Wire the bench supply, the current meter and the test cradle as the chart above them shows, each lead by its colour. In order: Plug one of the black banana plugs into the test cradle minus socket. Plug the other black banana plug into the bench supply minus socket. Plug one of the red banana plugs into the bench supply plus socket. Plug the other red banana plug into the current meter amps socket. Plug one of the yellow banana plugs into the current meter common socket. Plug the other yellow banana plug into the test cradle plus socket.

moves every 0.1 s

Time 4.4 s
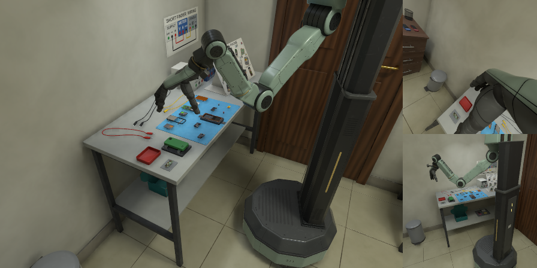C536 R474624460500600500402500519115t519487648i527625649m505626650r484626645e551631492

hold
Rm500498500
Ri497500500m500477498r500488501
Ri495500500m501448482r500451492
Ri493500499m502436455r502430465
Rm502454450r503441438
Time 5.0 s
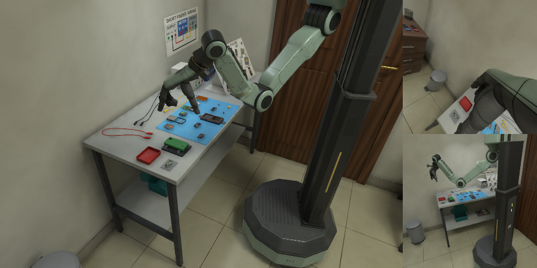C536 R474624461500600500402500519086t519487648i521622649m506562618r484562623e551631492

Rm502481465r504473445
hold
Rm500498492r500500491
Rm500499494
R500498500m500500496
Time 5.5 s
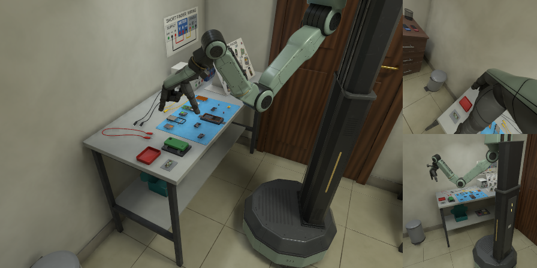C536 R474624460500600500402500519080t520487647i520621650m508552590r487548580e551631492

R500493500e500493500
R500487500e500487500
R500481500e500482500
R501477501e499479499
R501475501e498477499
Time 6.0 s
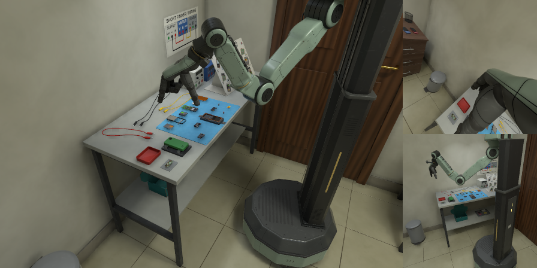C536 R474614461500600500402500519081t520487647i520621650m508553590r487548580e551623492

R500479500e499479500
R499481500e500480500
R500481500e500481500
R500482500e500482500
R500481500e500482500
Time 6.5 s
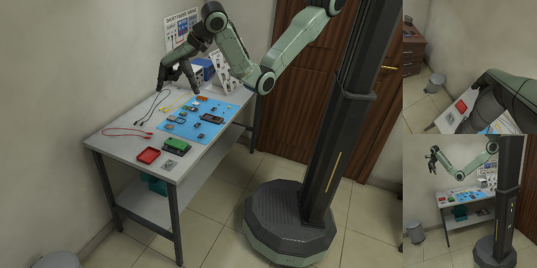C536 R474604461500600500402500519081t520487647i520621650m508553590r487548580e550612492

R500482500e501482500
R500482500e501482501
R500481500e500481500
R500481500e500481500
R501481500e500481500
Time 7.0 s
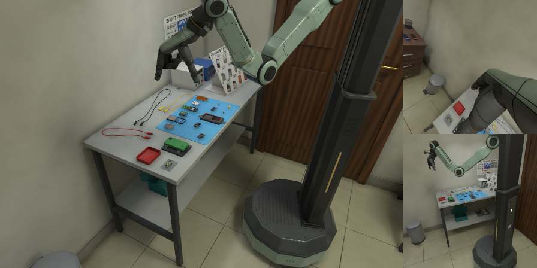C536 R473592460500600500402500519081t520487647i520621650m508553590r487548580e550601492

R501481500e501481500
R500483501e501482501
R500487501e502485502
R500493500e502491501
R500498500
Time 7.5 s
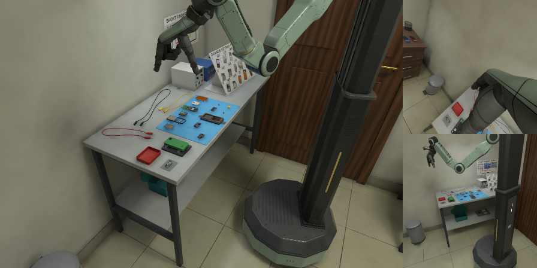C536 R474586461500600500402500519081t520487647i520621650m508553590r487548580e551592492

hold
hold
hold
R501500501i500501500
R503505503499502501500t500503501i500497500
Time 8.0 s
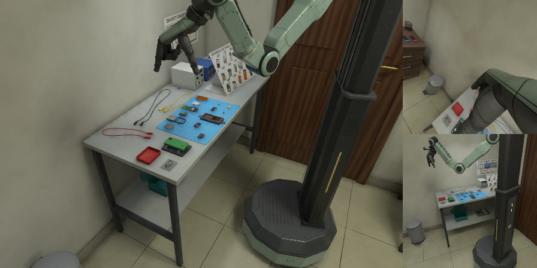C536 R474586461500600500402500519081t520487647i520621650m508553590r487548580e551593492

R506512507497505503500t500507501i500494500
R512523512494509506500t500510501i500491500
R517533517493513508500t500511500i500490500
R520539520493515509500t500510500i500490500
R521542521492516509500t500510500i500490498
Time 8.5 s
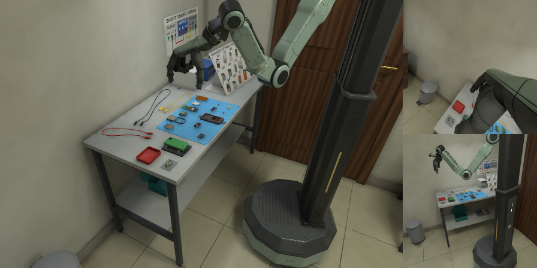C536 R480600467487599490408491538060t520501649i520607650m508553590r487548580e565609501

R522545522493517508500t500510500i500490492
R523548523494518507500t500510495i501490486
R524550523495519504500t501511488i502491483
R524550523496520500500t501510484i502491488
R522546522496519499500t501507487i501491495
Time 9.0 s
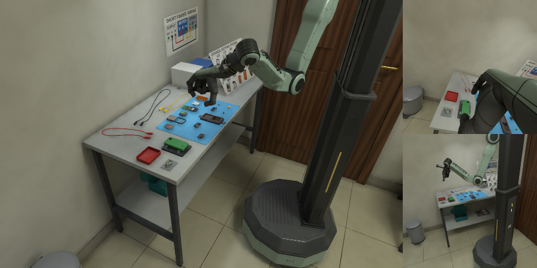C536 R493627480473595486428489569034t521518638i522590631m508553590r487548580e588624515

R519541519496516498500t501507491i501490499
R514531514497512498500t501508495i501495500
R509520509498508499500t501510498i501495500
R505511505499505499500
Rt500503500
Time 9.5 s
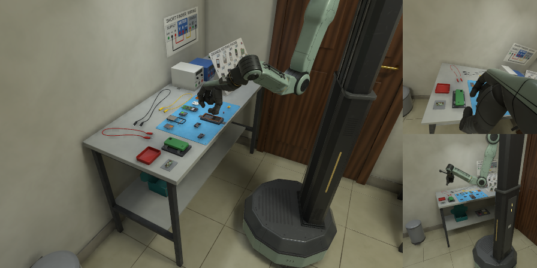C536 R500642487471595487444495583015t522532629i523579630m508553590r487548580e596628521

Rt500501500
Rt500502500
Rt500500499i500498499
Rt500501500i499500500 B500500498
Rt500502499i500498499m500500499 B500500493
Rt501507498i501494498m500500496r500500497 B500500487
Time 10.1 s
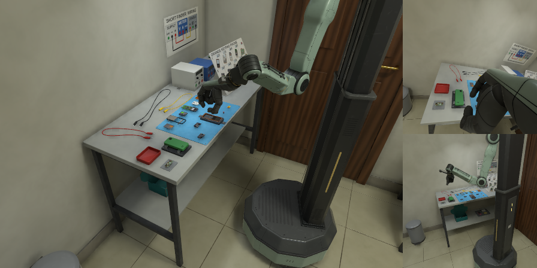C536 R499642488472595487445495583013t522533629i523578630m508553590r487548580e596627522

Rt500501500i500499500m500499500r499500500 B500500480
R499500501i500502501m500500501r500500501 B500500473
B500500467
R500500501 B500500462
B500500456
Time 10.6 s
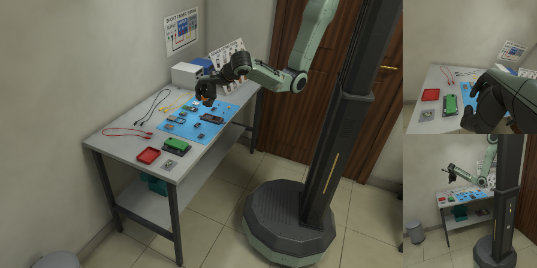C536 R495642504470595491454495589012t522535629i524578630m508552589r487548580e595627526

B500500451
B500500447
R500500501 B500500444
B500500440
B500500438
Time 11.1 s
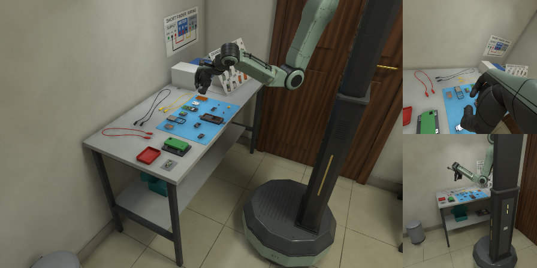C536 R491642534469595497474495596012t522535629i524578630m508552589r487548580e594627535

B500500435
B500500434
B500500433
B500500433
B500500433
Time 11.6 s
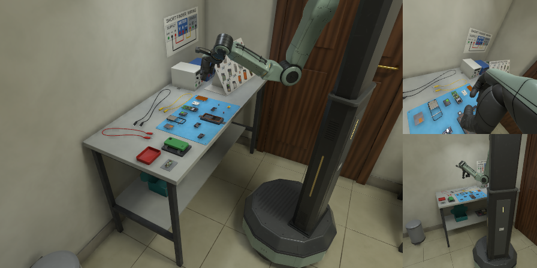C536 R496642571469595505499495600012t522535629i524578630m508552589r487548580e595627546

B500500435
B500500437
B500500439
B500500442
B500500446
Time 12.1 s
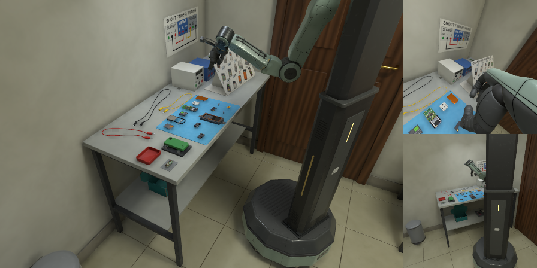C536 R508642601471595511521495598012t522535629i524578630m508552589r487548580e599627555

B500500451
B500500455
B500500460
B500500466
B500500472
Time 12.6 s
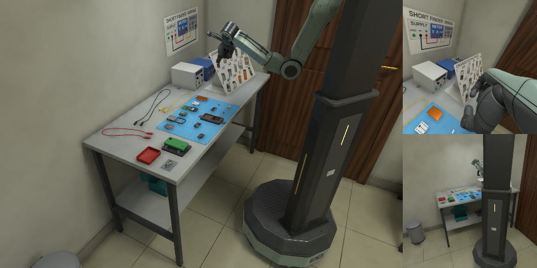C536 R523642624474595517539495592012t522535629i524578630m508552589r487548580e603627561

R500500499 B500500478
B500500484
R499499499 B500500491
B501500497
B506500500
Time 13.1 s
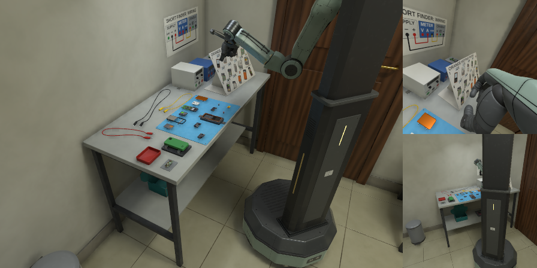C536 R527642630475595518544495590012t522535629i524578630m508552589r487548580e605627563

B514500500
B523500500
B532500500
R499502503 B540500500
B546500500
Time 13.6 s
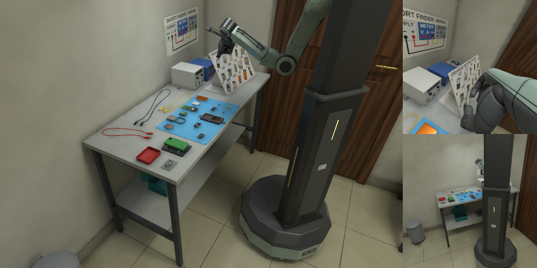C536 R524642641475595518544494589012t522535629i524578630m508552589r487548580e600627577

B550500500
B555500500
B558500500
B559500500
B559500500
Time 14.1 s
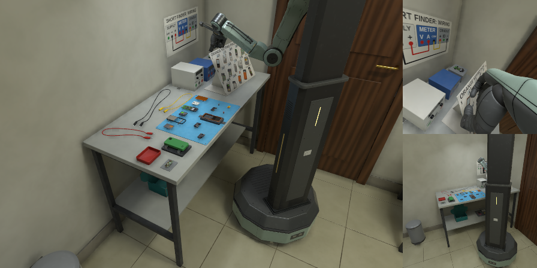C536 R514642669475595518544495589012t522535629i524578630m508552589r487548580e590627606

B559500500
B556500500
B552500500
B547500500
B540500500
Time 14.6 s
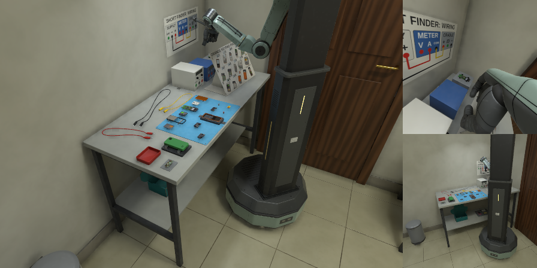C536 R504642699475595518544495590012t522535629i524578630m508552589r487548580e580627634

B533500500
B525500500
B517500500
B508500500
B502500505
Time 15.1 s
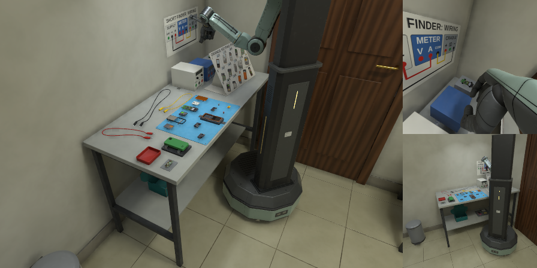C536 R499642714475595518544495590012t522535629i524578630m508552589r487548580e576627646

B499500518
B500500533
R499500499 B500500544
B500500548
B500500545
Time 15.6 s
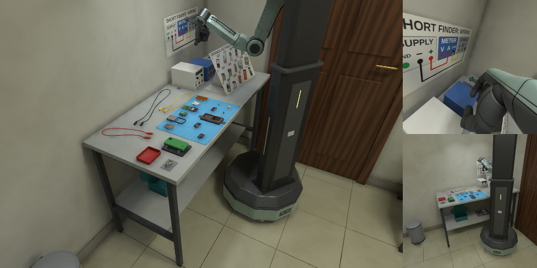C536 R489642700473595515534495594012t522535629i524578630m508552589r487548580e573627642

B500500536
B500500523
hold
R501500502
hold
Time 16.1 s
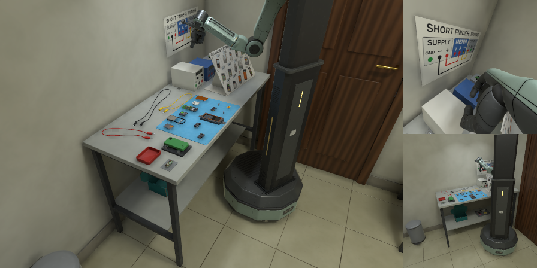C536 R482642689472595513525494597012t522534629i524578630m508552589r487548580e571627639

hold
hold
R502508496501502499500
R503518492502504497500
R505532487503507494500
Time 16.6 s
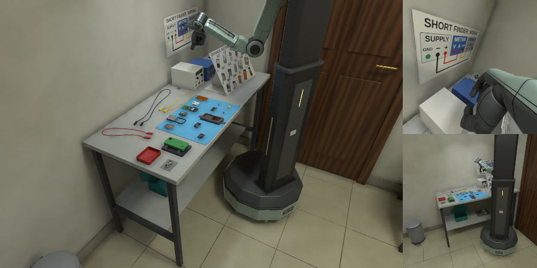C536 R483646688474595515528493596012t522535629i524578630m508552589r487548580e572628638

R507544482503509492500
R508552481504510492500
R508555482505510493500
R509553485504510494500
R509549488502510494500
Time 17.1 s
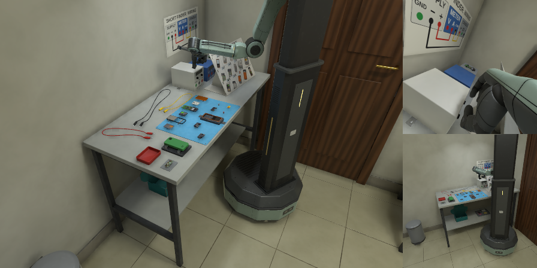C536 R488671679490596526542481588012t522534629i524578630m508552589r487548580e570627635

R512545495500511496500
R515540504498513498500
R519534513496515499500
R521528519495515501500
R519525521496512502500
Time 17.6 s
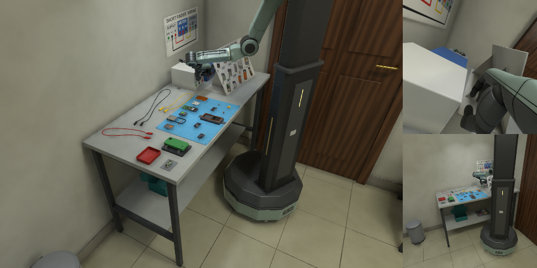C536 R497695682501597524564481574012t522534629i524578630m508552589r487548580e563625637

R516524520498507501500
R513521518499503500500
R511520517
R509518515
R508515512
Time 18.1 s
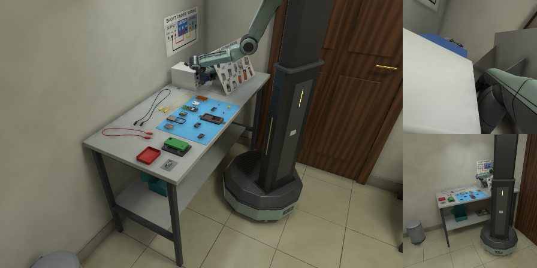C536 R505708692502598521570483570012t522534629i524578630m508552589r487548580e563625641

R507509506
R507503501
R508501497m500500501
R509500494
R509500493
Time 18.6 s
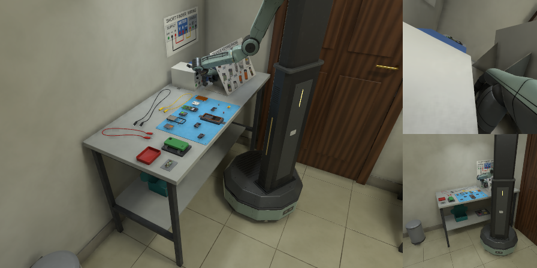C536 R509710692502598522569483570012t522534629i524578630m508552590r487548580e567626641

R509500494i499501500
R509500494
R509500494
R508500494
R507500495
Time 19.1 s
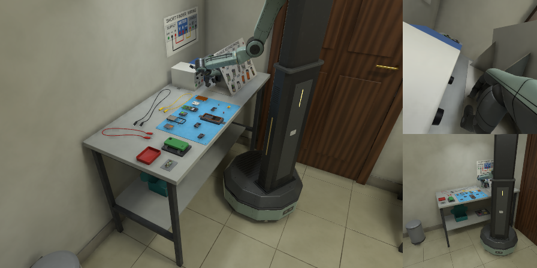C536 R514710689502598522569483570012t522534629i523579630m508552590r487548580e573628639

hold
R500500500
R495496498
R492491495
R490485489
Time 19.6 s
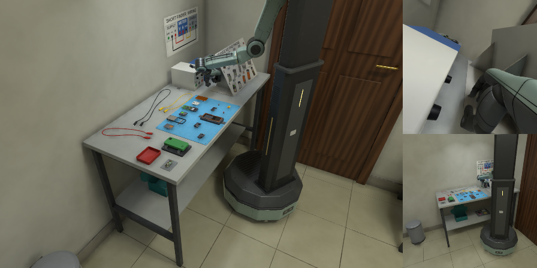C536 R513709688502598522569483570012t522534629i523579630m508552590r487548580e573628639

R488480484
R488475482500499501500
R489472482499497502500
R489467486498494503500
R489462490498492505500
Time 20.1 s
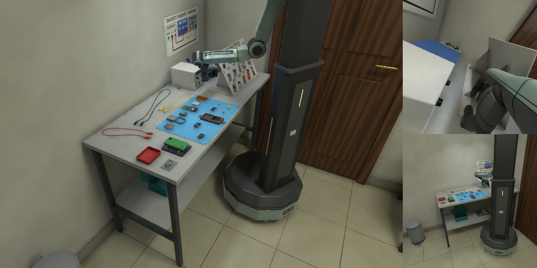C536 R506693678498598521566486573012t522534629i523579630m508552590r487548580e575628636

R490459493497490507500
R492460495497490507500
R493468497498492505500
R495479498498494503500
R497490499499497502500
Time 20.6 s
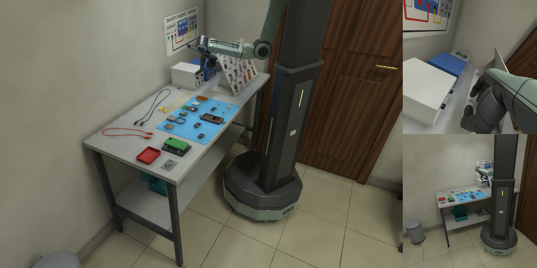C536 R501675675485598514555496584012t522534629i523579630m508552590r487548580e582630635

R499497500
hold
hold
R497496496500497501500
R492491491500494501500
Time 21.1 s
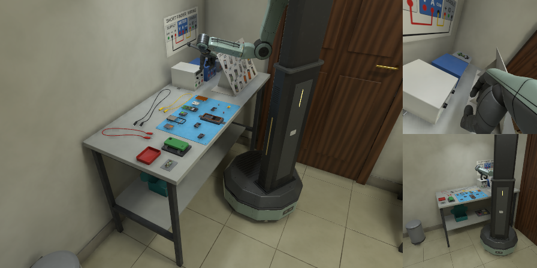C536 R500673674483598514553497585012t522534629i523579630m508552590r487548580e582630635

R485485483501489502500
R478478476501485504500
R473474470500481505500
R468472466500478505500
R466475463501477504500
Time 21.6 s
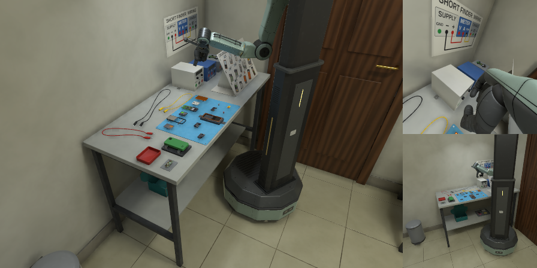C536 R485659658473596508520498598012t522534629i523579630m508552590r487548580e581630633

R464481461501477502500
R461487459502477500500
R460492458503477500500
R460494458504477500500
R460495458504477500500
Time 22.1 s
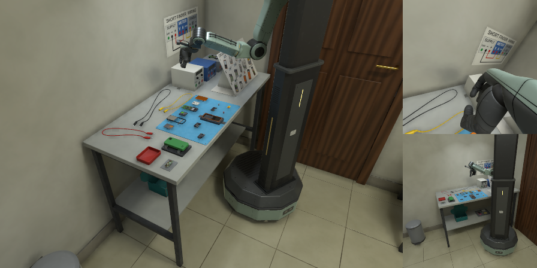C536 R463653634471596501476492597012t522534629i523579630m508552590r487548580e572627628

R460495457503477500500
R460495457504478500500
R460496457504477501500
R460496457503477501500
R460495457503477502500
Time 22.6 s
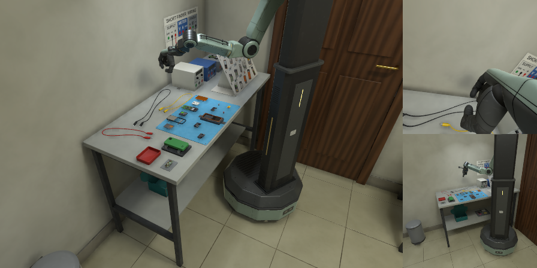C536 R441651610472596497438485577012t522534629i523579630m508552590r487548580e559622621

R460495458504477502500
R460496459503478502500
R460497459502478501500
R463502462502480497500
R466506466503482493500
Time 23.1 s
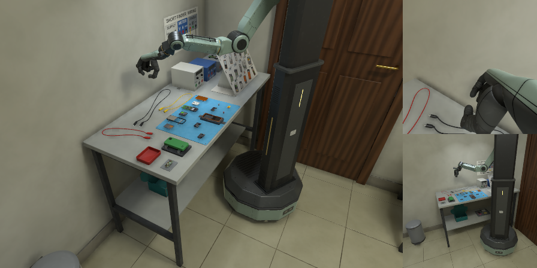C536 R420650587477597493412483544012t522534629i523579630m508552590r487548580e543612614

R473508473503486491500
R480508481502490490500
R484509486502491490500
R486508489502493491500
R490507492502495493500
